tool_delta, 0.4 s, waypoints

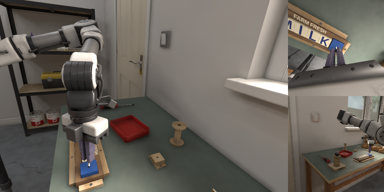R -138 302 331, 0 100 1, 91 1 -42, 8. Base. Camera 1170, 2 34 94, 100 -5 0

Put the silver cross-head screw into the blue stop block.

R500500504500500500493 B500500500
